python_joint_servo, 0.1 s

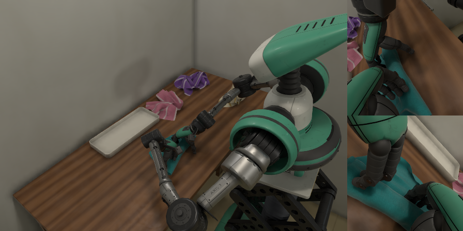R joints 67 19 -86 110 26 -90 82, 421 64 797, -5 -2 -100, 99 10 -5, 86, tips 15 -4 125, 21 97 125, 4 97 125, -13 98 121, -28 97 106. L joints 39 62 -39 115 89 -73 -48, 411 195 832, 0 10 -100, -9 99 10, 51, tips 14 -14 124, 21 -79 125, 4 -80 126, -13 -80 122, -28 -82 109. Torso joints 222. Base. Camera -70 814 1708, 46 -63 -62, -83 -56 -4
right.servo_j([1.171, 0.325, -1.504, 1.919, 0.447, -1.572, 1.435])
right.gripper.move(0.086)
right.move_thumb(0.015, -0.004, 0.125)
right.move_index(0.021, 0.097, 0.125)
right.move_middle(0.004, 0.097, 0.125)
right.move_ring(-0.013, 0.098, 0.121)
right.move_little(-0.028, 0.097, 0.106)
left.servo_j([0.673, 1.088, -0.675, 2.013, 1.547, -1.270, -0.831])
left.gripper.move(0.051)
left.move_thumb(0.014, -0.014, 0.124)
left.move_index(0.021, -0.079, 0.125)
left.move_middle(0.004, -0.080, 0.126)
left.move_ring(-0.013, -0.080, 0.122)
left.move_little(-0.028, -0.082, 0.109)
torso.move(0.222)
base.move(0.000, 0.000, 0.000)

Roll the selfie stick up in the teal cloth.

right.servo_j([1.170, 0.325, -1.503, 1.916, 0.452, -1.569, 1.433])
right.move_index(0.021, 0.098, 0.125)
right.move_middle(0.004, 0.098, 0.125)
right.move_little(-0.028, 0.098, 0.106)
left.servo_j([0.670, 1.087, -0.677, 2.009, 1.544, -1.267, -0.835])
left.move_thumb(0.014, -0.013, 0.124)
left.move_index(0.021, -0.080, 0.125)
left.move_little(-0.027, -0.082, 0.109)
